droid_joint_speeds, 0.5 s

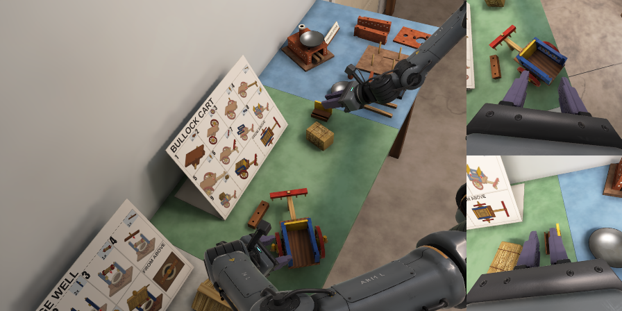R joints 66 65 -119 106 20 -38 -92, 537 -335 94, 82 3 -58, 4 -100 0, 21. L joints 109 56 -145 101 -26 42 -154, 417 247 177, -20 -67 -71, -91 39 -12, 54. Torso joints 573. Base. Camera 141 681 1234, 39 -48 -79, -85 -51 -12

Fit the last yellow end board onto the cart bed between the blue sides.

[-0.01, 0.04, 0.03, -0.08, -0.05, 0.06, 0.08, 0.78, 0.00, 0.00, 0.00, 0.00, 0.00, 0.00, 0.00, 0.43, 0.000, 0.000, 0.000, 0.000]
